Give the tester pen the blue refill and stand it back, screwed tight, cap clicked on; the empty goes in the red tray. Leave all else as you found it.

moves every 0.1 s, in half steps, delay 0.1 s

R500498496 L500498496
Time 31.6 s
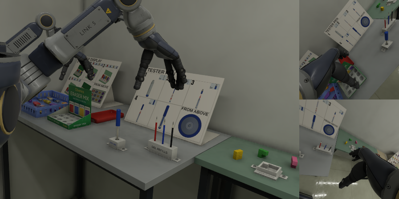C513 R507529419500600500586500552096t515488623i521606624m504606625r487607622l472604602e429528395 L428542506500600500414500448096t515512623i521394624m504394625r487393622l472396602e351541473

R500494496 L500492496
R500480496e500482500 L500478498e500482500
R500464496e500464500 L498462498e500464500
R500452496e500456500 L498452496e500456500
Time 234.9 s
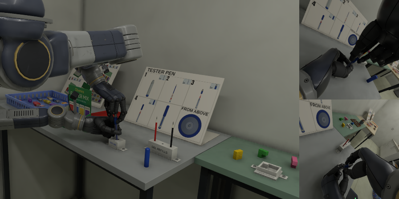C513 R473572473509600501597492477011t516534624i523558625m505562626r490543555l478542551e485502417 L477585471579526445443500418000t519456621i518451623m507455562r490457555l478458551e349581448

R496498498492410500500e551466455
R494500498492410500500
R494500500492408498500e555470441
R494498500492408498500
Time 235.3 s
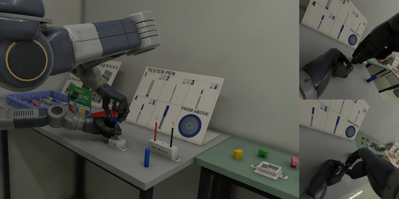C513 R474572473508600501593492537011t516534624i523557625m505562626r490543555l478542551e493497409 L477585471579526445443500418000t519456621i518451623m507455562r490457555l478458551e349581448

R496498500492410500500e554482429
R496498500492410500500
R496498500494416500500t499502500i501501500m501495499r500497511l501497509e540490433
R496498502498448500500t499503500m501494499
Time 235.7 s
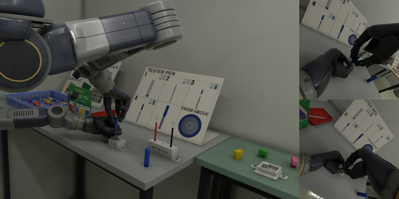C513 R474572473509600500548496588011t516534624i523558625m505562626r490543555l478542551e504492394 L477585471579526445443500418000t519456621i518451623m507455562r490457555l478458551e349581448

Rm501494499
R494498502500500502500t500503500i500501500m500498500
R494498502t500499500
Rt500505498i499498499m500497498r500500499l500500499
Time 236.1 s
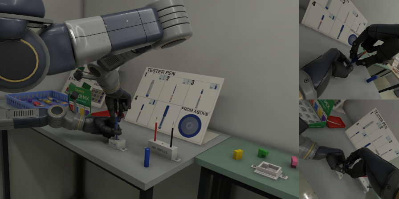C513 R474572473508600501527497596007t515536624i524559625m506557626r490540566l479539560e507491389 L477585471579526445443500418000t519456621i518451623m507455562r490457555l478458551e349581448

R494500502500510500500t501512496i499494498m500494497r500500497l501500497
R494500502502548500500t502516494i499492498m499492496
R492498502506586500500t501512496i499495499m499494497r500500497l501501497e460510567
R494498504510606499500t502512496m499492497r500500497l501500497e441510584 Lt502470483i506529481
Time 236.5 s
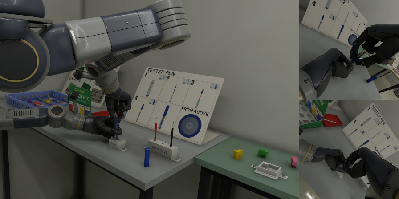C513 R474572473508600500549496587003t515538623i524556624m506556625r490540564l479539557e503493396 L477585471580526445443500418000t519456621i518451623m507455562r490457555l478458551e349581448

R494498504510610497500t503513495i499495498l500500498
R494496504508610498500i499496498m500492496r500500497l500500498e433532578
R496496504508610498500l500500498
R496498504508610498500t506514496i498496499m500492496r500501497l500501498e435540558
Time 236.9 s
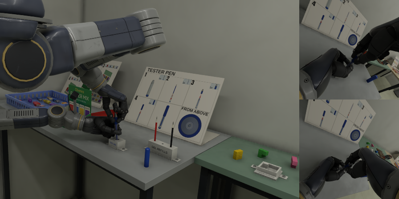C513 R473572473508600501597492524001t512539623i524555624m506556625r490540560l479539554e489499413 L477585471579526445443500418000t519456622i518451623m507455562r490457555l478458551e349581448

R496498502508604498500
R494498500506564498500t509513496m500491496r500501498l500501499
R496498500502524500500t510511496r500501498l500501499
Rt510509497i499497499m500492496l500501499
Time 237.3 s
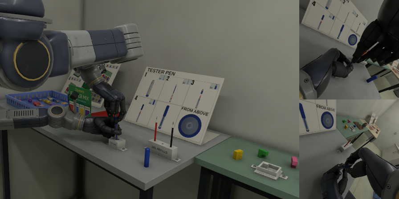C513 R473572473509600501594492466002t511539623i523555625m506557625r490541557l478540552e481505419 L477585471579526445443500418000t519456622i518451623m507455562r490457555l478458551e349581448

Rt509511496i499496498m499491496r500501499l500501499
Rt508514495i499495498r500502499
Rt507515495m499491496
Rt504507498i499497499m500496498r499500500
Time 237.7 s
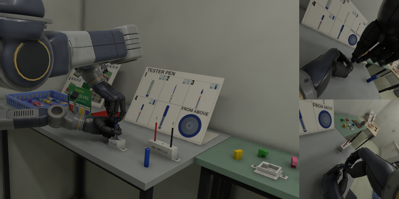C513 R473572473508600501593492465002t513539623i524556624m505555625r490543556l478542551e481505419 L477585471579526445443500418000t519456622i518451623m507455562r490457555l478458551e349581448

Rt500499500i499500500m501501500r500499500
Rt500498500i500502500m501503500
Rt501497500i500503500m500503500r500499500
Rt501497500i500504500m500504500
Rt501492500i500508500m500508500r500499502l500499502
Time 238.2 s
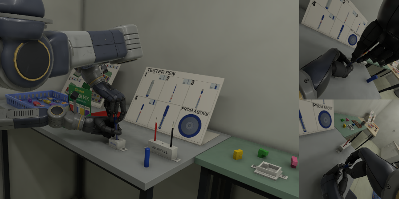C513 R473572473508600501593492465008t513535624i523558625m506559625r490542556l478542551e481505419 L477585471579526445443500418000t519456622i518451623m507455562r490457555l478458551e349581448

Rt501491500i500508500m500509500r500499504l501498503
Ri500506500l501498505
Rt501496501i500503501r500499506l501499503
Ri500502501
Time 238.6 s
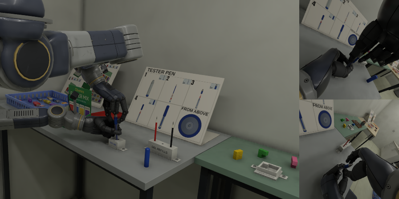C513 R473572473508600501593492465025t514527624i523566625m506567625r490540560l478540554e481505419 L477585471579526445443500418000t519456622i518451623m507455562r490457555l478458551e349581448

R494484500r500500504l500500502e494482502
R492460500r500500502e490454499
R490444501r500500502l500500502e486440497
R488442501l500500502e488448495
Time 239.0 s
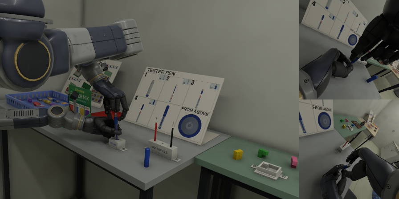C513 R473566473509600501593492465028t514525625i523568626m506568625r490540565l478539557e480496419 L477585471579526445443500418000t519456622i518451623m507455562r490457555l478458551e349581448

R498458494498492500500
R515482481498480500500
R526498470498470500500l501500501
R530502464498466502500
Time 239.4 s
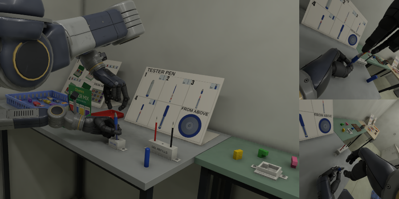C513 R475559470508600501596492475028t514525625i523568626m506568625r490540566l478539559e485490413 L477585471579526445443500418000t519456622i518451623m507455562r490457555l478458551e349581448

R530502462498466502500
R528500464498466500500
R528500464498466500500
R528502464498466502500
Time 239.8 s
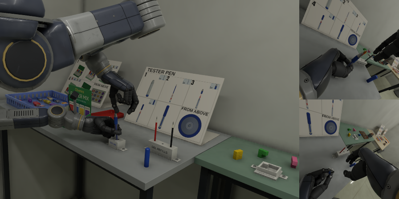C513 R483560462507600502600493501028t514525625i523568626m506568625r490540566l479539560e496485401 L477585471579526445443500418000t519456622i518451623m507455562r490457555l478458551e349581448

R530502464498466502500
R530500464498466502500e550506427
R530500464498466502500e551520421
R528502464498466502500e549526417
